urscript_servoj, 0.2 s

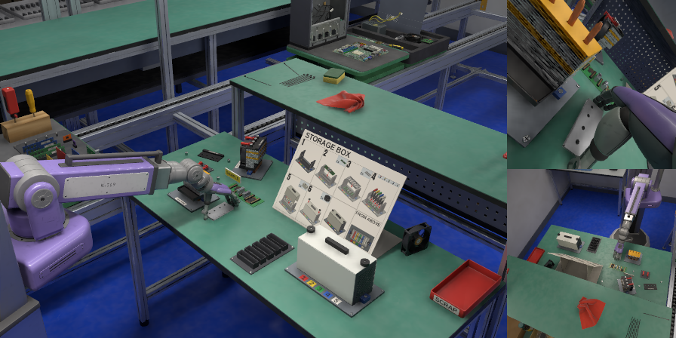R joints 19 73 34 -2 -36 -8, 622 -188 11, -4 -11 -99, 98 -20 -1, 93, tips 15 -13 120, 21 107 117, 4 109 121, -12 110 118, -28 105 96. Torso joints 662. Base. Camera -689 -1171 1165, 72 46 -52, 54 -84 0
servoj([0.3261, 1.2777, 0.034, -0.0323, -0.6350, -0.1436])
rq_move(0)
set_thumb([0.015, -0.013, 0.120])
set_index([0.021, 0.107, 0.117])
set_middle([0.004, 0.109, 0.121])
set_ring([-0.012, 0.110, 0.118])
set_little([-0.028, 0.105, 0.096])
set_torso([0.662])
set_base([0.000, 0.000, 0.0000])

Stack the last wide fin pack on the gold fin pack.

servoj([0.3269, 1.2736, 0.034, -0.0306, -0.6280, -0.1457])
rq_move(6)
set_thumb([0.015, -0.010, 0.122])
set_index([0.021, 0.105, 0.119])
set_middle([0.004, 0.104, 0.123])
set_ring([-0.012, 0.104, 0.120])
set_little([-0.028, 0.102, 0.098])
